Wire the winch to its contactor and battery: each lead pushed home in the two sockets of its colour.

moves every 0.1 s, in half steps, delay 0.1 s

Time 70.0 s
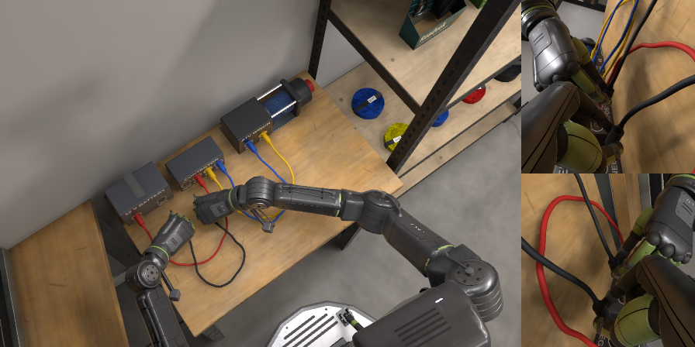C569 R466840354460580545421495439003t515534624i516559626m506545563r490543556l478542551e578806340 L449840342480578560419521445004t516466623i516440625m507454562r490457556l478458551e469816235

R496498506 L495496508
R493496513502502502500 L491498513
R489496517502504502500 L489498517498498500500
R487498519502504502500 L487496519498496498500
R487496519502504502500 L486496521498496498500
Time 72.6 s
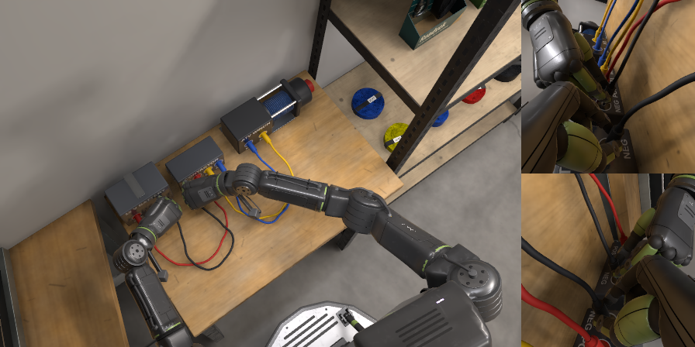C569 R458840365461579547419495441002t516535624i516558626m506545563r490543556l478542551e567799338 L441840353480579558420521443002t516464623i516440625m507454563r490457556l478458551e467809250

hold
Rt503535482i507465481 L502498500500500500500t504468484i507533483
Rt501516495i503484495 Lt501486495i502515495
R502496502502502502500t500499500i500501500 L500496502t500501500i500499500
Rt500497500i499503500 Lt500503500i500497500
Rt500496499i499504499 Lt500504500i500496500
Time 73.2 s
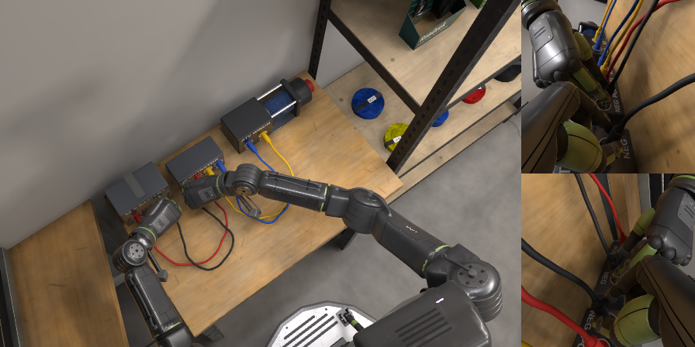C569 R458840365460578548419495442005t517532625i516560626m506545563r490543556l478542551e568799339 L440840353480579558420521443005t517466624i515438626m507454563r490457556l478458551e467809250

Rt499493499i499508499m500499504r500498504l501498502 Lt499507500i499494500m500502503r500501504l500501503
Rt498493500l501497503 Lm500501504
Rt499496500i500504500m500499508r500498507l500498505 Li500498500m500501507r500502507l501502506
Rt499500500r500500504 Ll500501503
R508500495i500499500m500501504r500500504l500500502 L508498493t499500501m500500503r500499503l500500503
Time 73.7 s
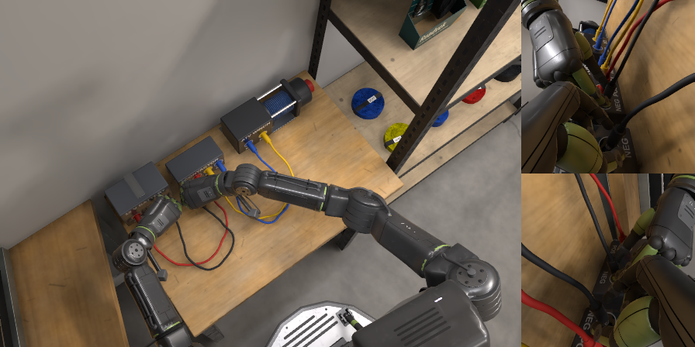C569 R457839365460578548419495442014t515526624i515568626m506543571r490541562l478539556e568799339 L440840353480579558420521443014t516473624i515433626m507456570r490459563l478460557e467809250

R511500491t500500501m500500502l501500502 L511498489m499500502r500500502l500500502
R521500482t500500501m500500502r500500502 L520500478m499500502r500500502
R526500474m500500502r500500502l501500502 L528502470m500500502r500501502
R520500478m500500502l500500502 L522500476m500500502l501500501
R511498489r500499501 L511498489m500500502
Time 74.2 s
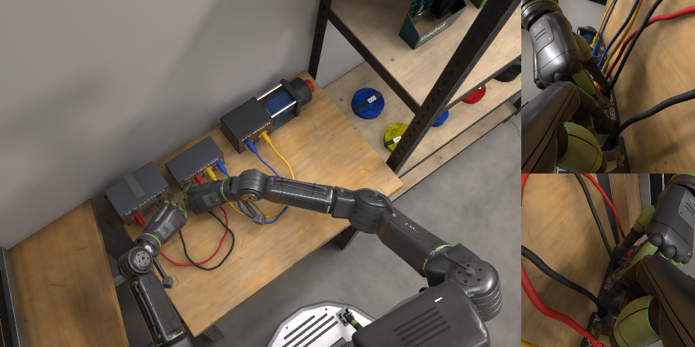C569 R462840361460578549419495442014t515527625i515567625m507543574r490541566l479539559e573803339 L445840348480579558420521443014t515473625i515433626m506456573r490460565l479460559e468813243

R504498498 Lm500500502r500500501
Ll500501501
hold
hold
L504496500
R504496498
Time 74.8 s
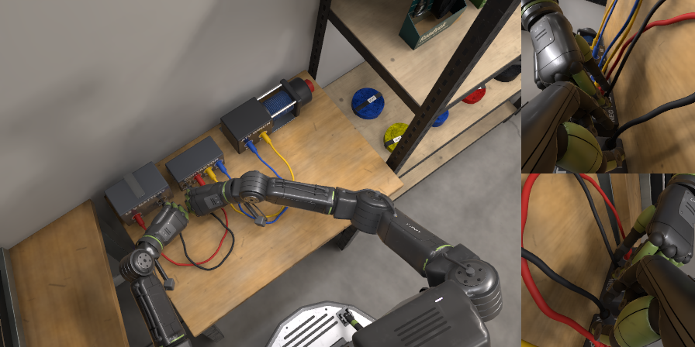C569 R462840360460578548419495442013t515527625i515567625m507543574r490540566l479539559e573803339 L445840348480579558420521443014t515473625i515433626m506457574r490460566l479461560e468813243

R502496498
hold
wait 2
R504498500t500506500i500495500 L500498500t500494500i500506500
R504500500498500500500 L498500500
Rt500506500i500495500 Lt500493500i500506500
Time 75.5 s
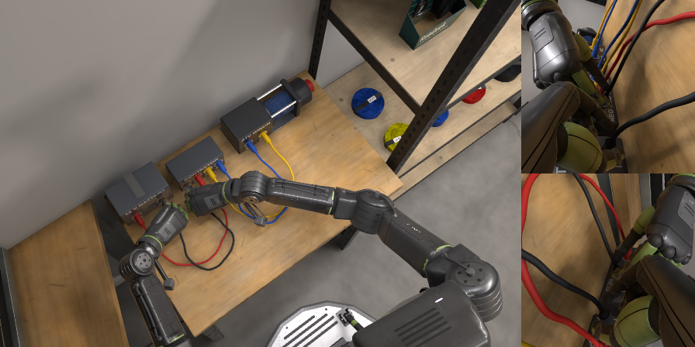C569 R462841361461579548419495442006t515532625i515563626m507543574r490540566l479539559e573803339 L444841348480579558420521443006t515468625i515438626m506456574r490460566l479461560e468813243

Rt500506500i500495500 L500498500t500494500i500506500
Rt500505500i501495500 Lt500494500i501506500
R502498500t500506500i501494500 Lt500494500i501507500
R500498504t500506500i501494500 L500498504t500494500
R497498508t500502499i500497500 L497498508t501486495i502514495m500500499r500500499l500500499
